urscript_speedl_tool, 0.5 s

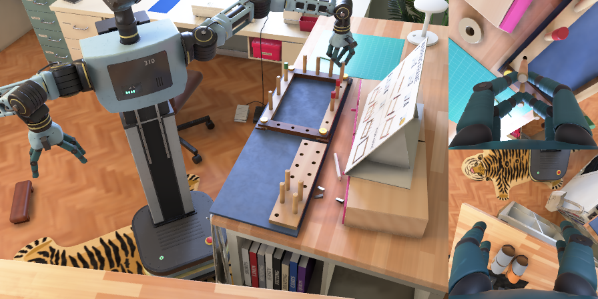R -532 831 872, 0 100 0, 94 0 34, 112, tips 19 -66 131, 19 66 131, -19 66 131, -19 -66 131. L 367 989 1508, 4 100 1, -92 4 -38, 8, tips 19 11 130, 19 -13 131, -19 -6 127, -19 4 127. Base. Camera 2049, -6 69 73, 100 9 0

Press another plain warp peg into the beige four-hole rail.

speedl(in_tool([0.000, 0.000, 0.000, 0.00, 0.00, 0.00]), a=5) # right
rq_move(0) # right
set_thumb([0.000, 0.000, 0.000]) # right
set_index([0.000, 0.000, 0.000]) # right
set_middle([0.000, 0.000, 0.000]) # right
set_ring([0.000, 0.000, 0.000]) # right
speedl(in_tool([0.013, 0.001, 0.012, 0.00, 0.00, 0.00]), a=5) # left
rq_move(255) # left
set_thumb([0.000, 0.000, 0.000]) # left
set_index([0.000, 0.000, 0.000]) # left
set_middle([0.000, 0.000, 0.000]) # left
set_ring([0.000, 0.000, 0.000]) # left
set_base([0.000, 0.000, 0.000])
